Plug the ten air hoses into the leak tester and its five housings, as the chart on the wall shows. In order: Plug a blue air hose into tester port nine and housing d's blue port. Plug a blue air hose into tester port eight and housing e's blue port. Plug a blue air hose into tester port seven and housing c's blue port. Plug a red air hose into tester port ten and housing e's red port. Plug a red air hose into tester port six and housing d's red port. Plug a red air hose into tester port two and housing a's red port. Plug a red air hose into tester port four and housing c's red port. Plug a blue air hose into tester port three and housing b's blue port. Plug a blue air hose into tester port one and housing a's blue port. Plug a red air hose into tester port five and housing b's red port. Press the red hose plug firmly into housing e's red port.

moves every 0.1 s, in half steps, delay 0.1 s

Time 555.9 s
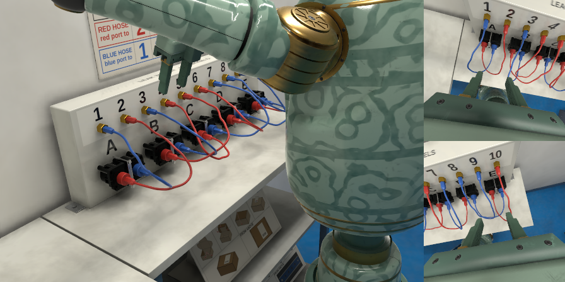C523 R561563581465590526560500580050e650518551 L473562465470593522560500580050e455500390

done
